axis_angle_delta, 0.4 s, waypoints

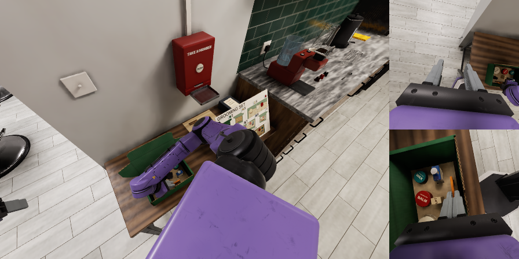R 313 -201 64, -21 -45 -87, -91 42 0, 5. L 578 148 365, 38 -19 -91, -43 -90 1, 50. Base. Head -59 53. Camera 89 -64 840, 31 -52 -80, -86 -51 0

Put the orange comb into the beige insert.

right position: 0.0 -0.1 -1.1; rotation: -0.88 0.47 -0.02 3.1; gripper: 0.0
base: 0.0 0.0 0.0
